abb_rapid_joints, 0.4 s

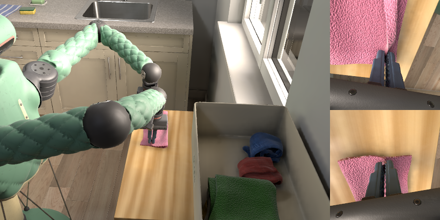R joints 112 -5 -111 101 -67 65 165, 539 298 28, -7 -1 -100, -93 -36 7, 5. L joints 69 95 -71 136 93 -90 -35, 456 487 28, -7 -2 -100, -97 -23 7, 4. Torso joints 461. Camera 897 -750 933, -23 79 -56, 96 29 3
T_ROB_R: MoveAbsJ [112.3,-4.8,-110.8,101.1,-66.5,65.0,164.8], vmax, fine, tool0;
T_ROB_R: g_MoveTo 4.7;
T_ROB_L: MoveAbsJ [68.5,95.0,-70.7,135.7,92.7,-89.6,-35.5], vmax, fine, tool0;
T_ROB_L: g_MoveTo 4.3;
Set_torso [461.1];

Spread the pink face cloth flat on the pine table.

T_ROB_R: MoveAbsJ [112.4,-5.0,-111.0,101.0,-66.5,65.3,164.8], vmax, fine, tool0;
T_ROB_R: g_MoveTo 8.7;
T_ROB_L: MoveAbsJ [68.4,95.2,-70.7,135.8,92.8,-89.4,-35.5], vmax, fine, tool0;
T_ROB_L: g_MoveTo 9.3;
